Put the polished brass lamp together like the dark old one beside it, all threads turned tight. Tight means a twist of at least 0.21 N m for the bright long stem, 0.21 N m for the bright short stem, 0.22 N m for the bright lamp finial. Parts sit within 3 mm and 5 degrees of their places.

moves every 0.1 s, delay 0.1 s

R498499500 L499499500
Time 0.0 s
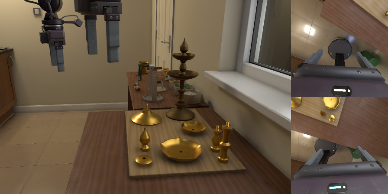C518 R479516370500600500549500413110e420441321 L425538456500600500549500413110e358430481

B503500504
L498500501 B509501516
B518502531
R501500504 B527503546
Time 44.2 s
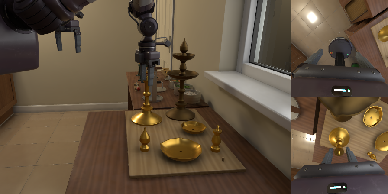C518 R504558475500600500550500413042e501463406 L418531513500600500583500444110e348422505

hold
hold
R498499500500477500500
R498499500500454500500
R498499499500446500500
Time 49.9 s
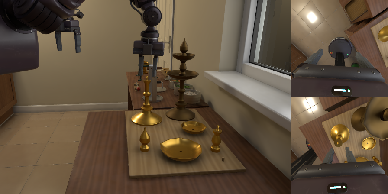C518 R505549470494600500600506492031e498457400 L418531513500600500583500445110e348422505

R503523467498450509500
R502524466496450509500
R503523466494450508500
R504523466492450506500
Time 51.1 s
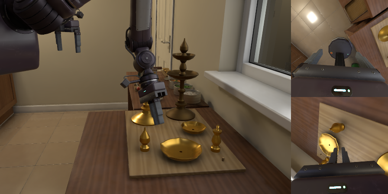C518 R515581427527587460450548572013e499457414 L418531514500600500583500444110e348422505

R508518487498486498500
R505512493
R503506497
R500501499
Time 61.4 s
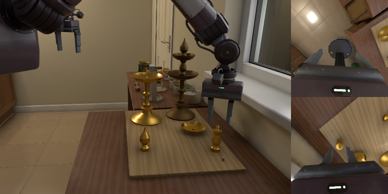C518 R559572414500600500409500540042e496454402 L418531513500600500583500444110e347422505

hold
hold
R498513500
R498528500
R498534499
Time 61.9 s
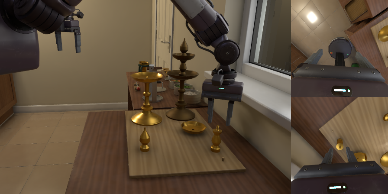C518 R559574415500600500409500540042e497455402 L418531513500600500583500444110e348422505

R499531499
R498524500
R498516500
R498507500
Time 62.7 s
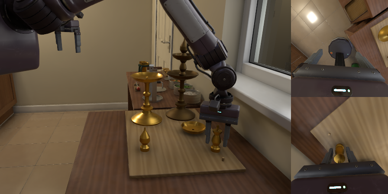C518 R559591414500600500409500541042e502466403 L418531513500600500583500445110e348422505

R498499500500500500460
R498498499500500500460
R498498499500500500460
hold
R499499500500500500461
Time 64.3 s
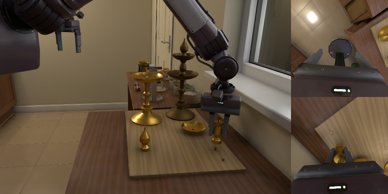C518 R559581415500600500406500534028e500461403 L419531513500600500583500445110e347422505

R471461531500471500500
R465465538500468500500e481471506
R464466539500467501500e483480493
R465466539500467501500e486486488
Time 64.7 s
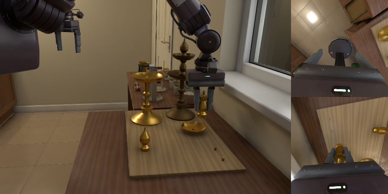C518 R547565429501600500400501490028e491445406 L418531514500600500583500445110e347422505

R465466539500467500500e489490488
R465466540500468500500e493494489
R464466541500468501500e497499492
R464466541500468501500e500502495
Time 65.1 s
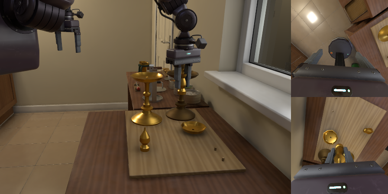C518 R532550446501600500417501444028e485439400 L418531513500600500583500444110e348422505

R464466540500467500500e503504499
R464466540500467500500e503501506
R465468539500468500500e502498514
R466474537500467501500e502497519
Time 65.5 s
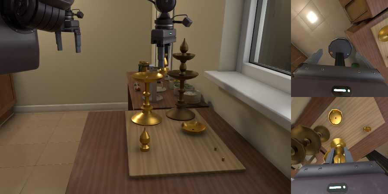C518 R517536464501600500455500411028e484439398 L418531513500600500583500445110e348422505

R470483533500467501500e503499520
R482503520500476500500e509507515
R493521507501487500500
R499523499
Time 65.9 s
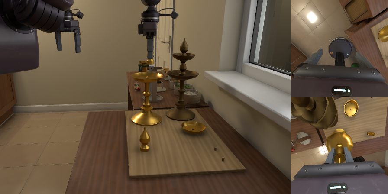C518 R507533476501600499494499400028e486440405 L418531514500600500583500445110e348422505

R500514498500499500500
R498505499
hold
hold
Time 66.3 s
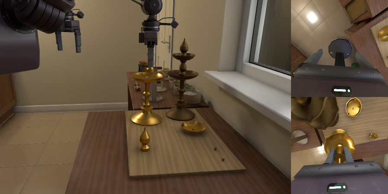C518 R508539475500600500497500400028e489442406 L419531513500600500583500444110e348422505

hold
hold
hold
hold
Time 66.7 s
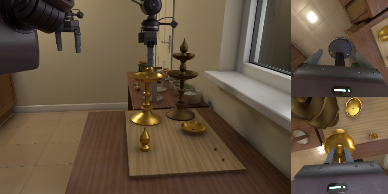C518 R507539475500600500497500400028e489442406 L418531513500600500583500445110e348422505

R496501500501499500500
R493504500501498501500
R492506500500497501500
R492506500500497500500
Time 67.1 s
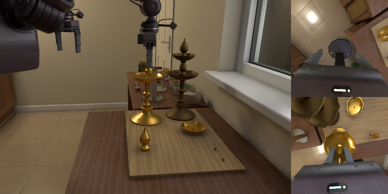C518 R506541475499600501499501400028e489443406 L418531513500600500583500444110e348422505

R495504500
R497503500
R498503500
R498503499
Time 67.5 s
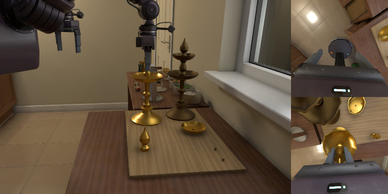C518 R505544476499600501501501400028e490444406 L418531513500600500583500445110e348422505

R499504499
R499506499
hold
R499501500
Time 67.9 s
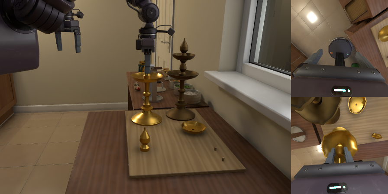C518 R504546476499600501501501400028e490444407 L418531513500600500583500444110e348422505

hold
hold
R499501499500525500500
R499501499500549500500
R499501499500558500500e510514497
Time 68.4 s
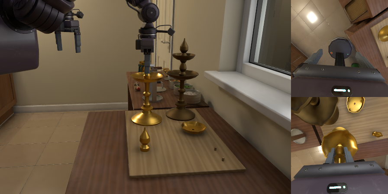C518 R505546476499600501486501401028e491445407 L418531513500600500583500444110e348422505

R499501499500559500500
R499501499500559500500
R499501499500559500500
R499501499500559500500
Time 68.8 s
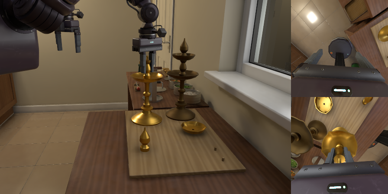C518 R504546476500600501415501447028e494450405 L418531513500600500583500445110e348422505

R499501499500559500500e506511500
R499501499500559500500
R499501500500559500500
R499501500500559500500e501500504
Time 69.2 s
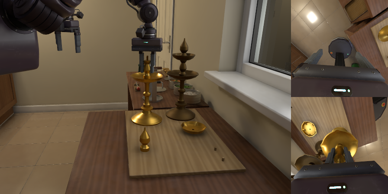C518 R504546476501600500409501542028e497454404 L418531513500600500583500445110e348422505

R499501500500559500500
R499501500500559499500e500499505
R499501500500559499500e499498504
R499501500500559500500
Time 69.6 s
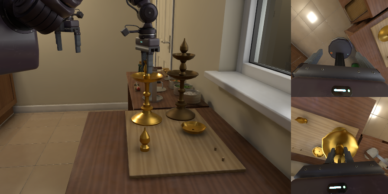C518 R504546476501600500464501593028e497454405 L418531513500600500583500444110e348422505

R499501500500559500500e500499505
R499501500500559500500
R499501500500559500500
R499501500500559500500e500499503
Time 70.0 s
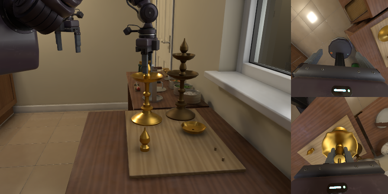C518 R504546476500600499550501587028e497454405 L418531513500600500583500444110e348422505

R499501500500559500500
R499501500500559500500
R499501500500559500500e499499502
R499501500500559500500
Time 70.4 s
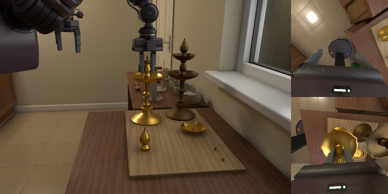C518 R504546476499600499599501516028e497455405 L418531513500600500583500444110e348422505

R499501500500559500500
R499501499500559500500
R499502499500555500514
R499502499500538500500
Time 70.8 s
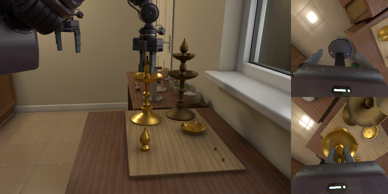C518 R504546476499600500575501434028e498456404 L418531513500600500583500444110e348423505

R499502500500519500500
R499502500500507500500
hold
R498498499
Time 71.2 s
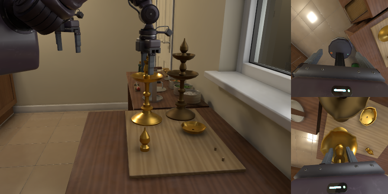C518 R505547476499600500546501411042e498458404 L419531514500600500583500445110e348423505

hold
hold
hold
hold
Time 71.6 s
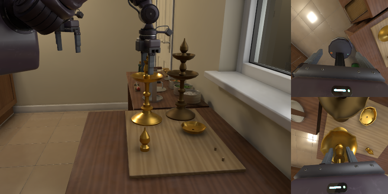C518 R505547476499600500546501411042e498458404 L418531513500600500583500445110e348422505

hold
R499499500500476500500
R498499500500452500500
R498498499500444499500
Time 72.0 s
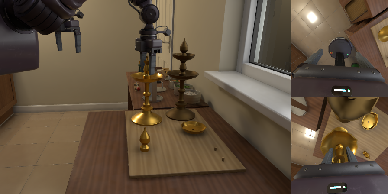C518 R505547476499600500574501433042e498456405 L418531513500600500583500444110e348422505

R498499499500443499500
R498499499500442500500
R499499500500442500500
R499499499500443500500
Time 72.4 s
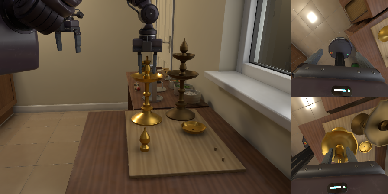C518 R505547476499600499599501513042e495452406 L418531513500600500583500445110e348422505

R499499499500443500500
R498498500500442500500e496492504
R498498500500442499500
R499499499500443499500
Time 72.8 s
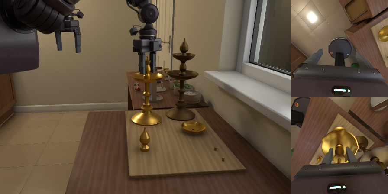C518 R504546476500600499554501584042e493448407 L418531513500600500583500444110e348422505

R499499499500443500500
R499499500500442500500e499498502
R499499500500443500500
R498499499500443500500e501502501
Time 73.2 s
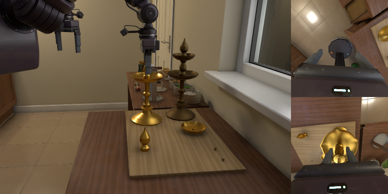C518 R505547476501600500480500598042e491445408 L418531514500600500583500445110e348422505

R498498500500443500500
R498499499500442500500e500500502
R499499499500442500500e502502501
R499499500500443500500e502503501
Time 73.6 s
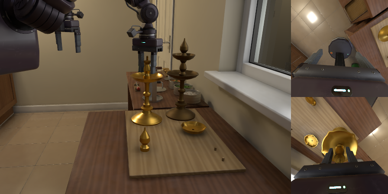C518 R504546476501600500412501548042e491445407 L418531513500600500583500444110e348422505

R499499500500443500500e501502502
R498499499500443500500
R498498499500443500500e500500503
R498498500499443500500e501501503
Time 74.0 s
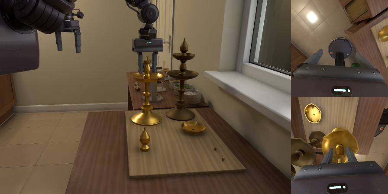C518 R505546475500600500411500454042e491445407 L418531513500600500583500444110e348422505

R499499500500442500500e502503503
R499499499500442500500
R499499499500446500460e496493506
R498499500500463499460
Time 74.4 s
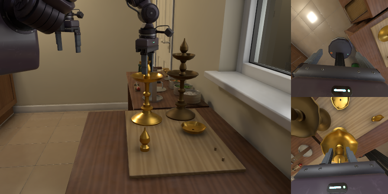C518 R505546475500600500476500403042e490444408 L419531513500600500583500444110e348422505

R498499500500482499460
R499499499500493500500
R499499499500498500469
hold
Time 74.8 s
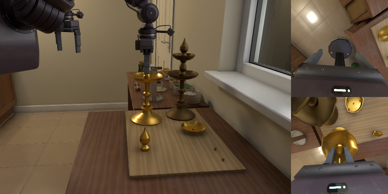C518 R504546476500600500494500400028e489443408 L418531514500600500583500445110e348422505

R499499499500501500500
hold
hold
R499499500500524500500
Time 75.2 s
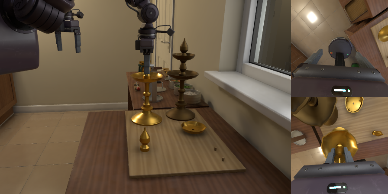C518 R504546476500600500493500400028e489443408 L418531514500600500583500445110e348422505

R499499500500548500500
R499499499500556500500
R499499499500557500500e509513498
R499499499500558500500
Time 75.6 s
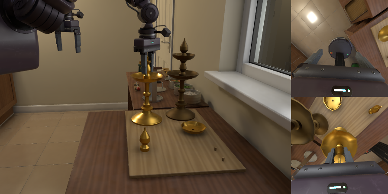C518 R504546476500600500432500427028e492446407 L418531513500600500583500444110e348422505

R499499500500558500500
R499499500500557500500
R499499500500557500500
R499499500500558500500e507511499
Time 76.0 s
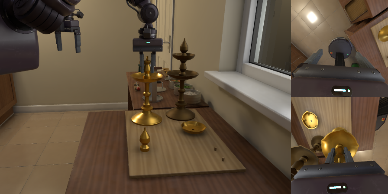C518 R504546476500600500401500516028e495451405 L418531513500600500583500444110e348422505

R499499499500558500500
R499499499500557500500
R499499500500557500500e500499502
R499499500500557500500
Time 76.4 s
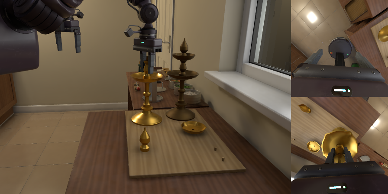C518 R504546476500600500449500586028e497454405 L418531514500600500583500445110e348422505

R499499500500557499500
R499499499500557499500e499498502
R499499499500557500500
R499499499500557500500e500499502
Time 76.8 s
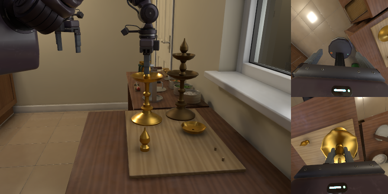C518 R504546476500600500521500598028e497454405 L418531513500600500583500444110e348422505

R499499499500558500500e499497503
R499499499500557500500
R499499500500557499500e500500503
R499499499500557500500e499498503
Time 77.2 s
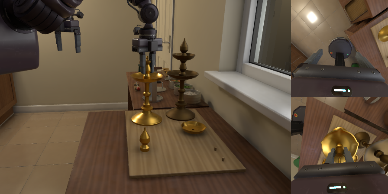C518 R504546476500600500593500537028e497455405 L418531513500600500583500444110e348422505

R499499499500557500500
R499499499500558500500e499498503
R499499499500558500500
R499499499500557500500
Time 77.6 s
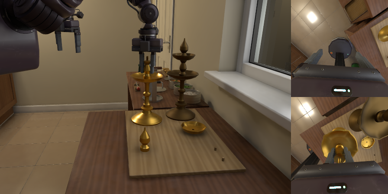C518 R504546476500600500593500462028e497454404 L418531514500600500583500444110e348422505

R499499499500554500514
R499499499500537500500
R499499499500518500500
R499499499500507500500
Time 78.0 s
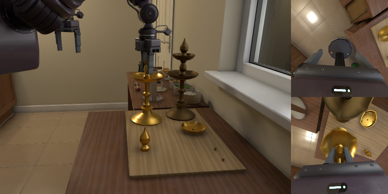C518 R504546476500600500550500413028e498456404 L418531514500600500583500445110e348422505

hold
R498499500
hold
hold
hold
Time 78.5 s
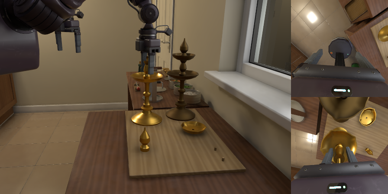C518 R505546476500600500547500412042e498456404 L418531513500600500583500444110e348422505

hold
R499499499500475500500
R499499499500451500500
R498499500500444499500
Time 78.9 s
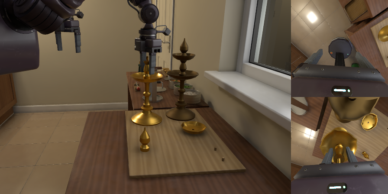C518 R505546475500600500568500427042e498456404 L418531513500600500583500444110e348422505

R498499500500443499500
R498499500500443500500
R499499499500443500500
R499499499500442500500
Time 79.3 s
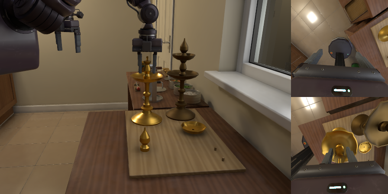C518 R505547476500600500599500515042e495451405 L418531514500600500583500445110e348422505

R499499500500442500500
R498499500500443499500
R498499500500443499500
R498499499500443500500e495493505
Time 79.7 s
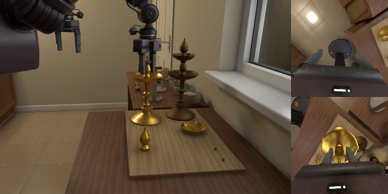C518 R504547476500600500561500579042e492447407 L418531513500600500583500444110e348422505

R499499499500442500500e500500502
R499499499500442500500e501501502
R499499500500443500500e502502502
R499499500500443500500
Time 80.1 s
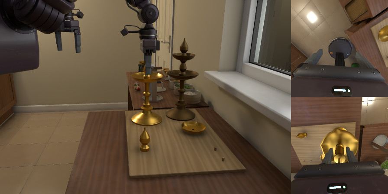C518 R505546476500600500468500595042e491446407 L418531513500600500583500444110e348422505

R498499499500442500500e500501502
R498499500500442499500
R498499499500443500500e502503502
R499498499500443500500
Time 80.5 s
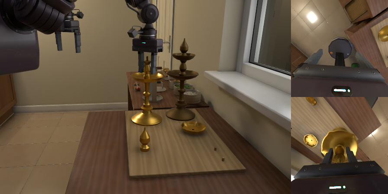C518 R505547476500600500411500546042e491445408 L418531513500600500583500444110e348423505

R499500500500443500500e502501502
R499499500500442500500e502501503
R498499500500442500500e502502501
R498499500500443500500e500500502
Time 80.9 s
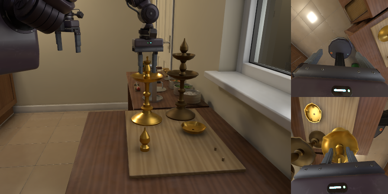C518 R505546476500600500407500462042e491446407 L418531513500600500583500444110e348422505

R498499499500443500500e499498503
R499499499500442500500e500500502
R499499499500446500460
R499499500500463500460
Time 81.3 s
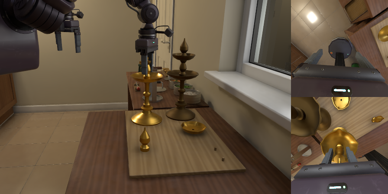C518 R505547476500600500469500405042e491445407 L418531513500600500583500444110e348422505

R498499500500481500460
hold
R499499499500499499500
R499499499500500499471
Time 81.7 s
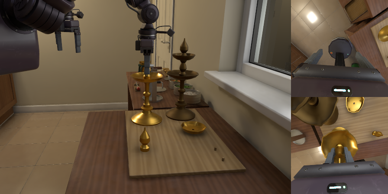C518 R504547476500600500495500400029e490444408 L418531514500600500583500445110e348422505

hold
R499499499500500500500
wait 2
R499499500500524500500
R499499500500549500500e509512498
R499499500500557500500
